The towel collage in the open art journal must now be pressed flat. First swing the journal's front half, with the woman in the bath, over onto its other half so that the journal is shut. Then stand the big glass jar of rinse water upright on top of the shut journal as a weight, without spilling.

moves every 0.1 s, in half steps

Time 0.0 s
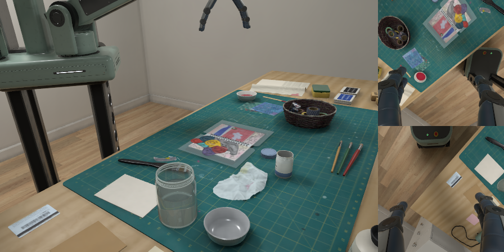C524 R396532362500600500599500514126t500425646i512574647m488574647e384476383 L530520496500600500401500486126t500575645i512426647m488426647e506467500

R497498499t500501500i500499500m500499500 L497498499
R509502506505508497500t500512500i500488500m500488500 L499502494500496500500
R522508517511520491500 L501512486498490501500
R545518531517532485500t500510499i500490499m500490499 L502524473499484503500
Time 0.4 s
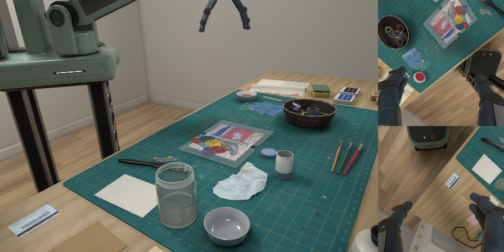C524 R399532363503600503600497507109t500436646i512562647m488562647e384476383 L530521494499600500401499483126t500575645i512426647m488426647e506467499

R563526546520538483500t500507499i500490499m500490499 L503534463498480504500
R576530554522540482500t500506500i500489500m500489500 L502540454498478504500
R583532559522542482500t500506500i500488500m500488500 L503544451498478504500
R585534563523542481500t500506500i500488500m500488500 L503546451499480503500
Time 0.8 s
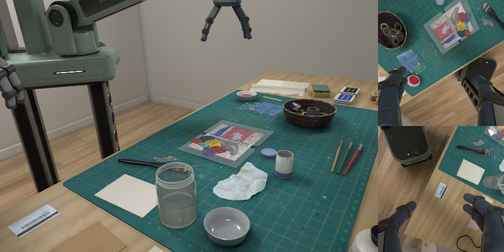C524 R412537372514598513598488483088t500444646i512549647m488549647e389481385 L530528487497600499404497471126t500575645i512426647m488426647e508473494

R585534563523540481500t500507500i500488500m500488500 L503546451498480501500
R585534563523540481500t500508500i500488500m500488500 L502548450497480502500
R585534563522540482500t500509500i500488500m500488500 L502546450497478502500
R585534563522542482500t500509500i500495500m500495500 L504546449498478504500
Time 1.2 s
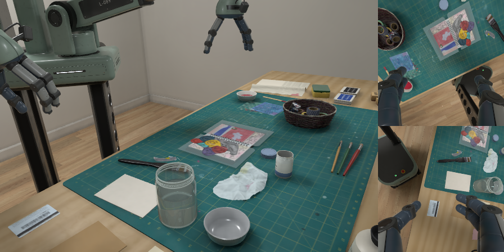C524 R426543383528594520590482460064t500454646i512535647m488535647e394488390 L531536479496600497408495460126t500575645i512426647m488426647e510480488

R586534564521542480500t500509500i500495500m500495500 L504546449498480504500
R585536565522540479500t500509500 L504546449498480504500
R585534565522540479500t500503500i500496500m500496500 L502546450498480501500
R584534564522540482500t500514497i500487497m500487497 L503546451498478501500
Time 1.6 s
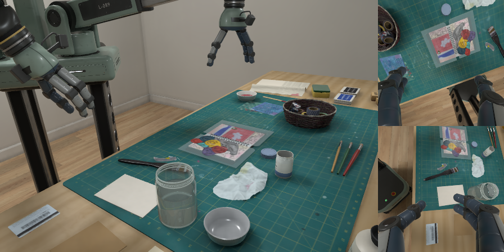C524 R441549394543587523575479438052t500462646i512531647m488531647e399497398 L532544471495600496414493450126t500575645i512426647m488426647e512486482

R585534563522542482500t500505500i500499500m500499500 L503546451497478502500
R584534564522542482500t500505500i500499500m500499500 L502546450498480504500
R585534565522542479500t500498501i500506501m500506501 L504546449498480504500
R585534565521540480500 L504546449498480504500
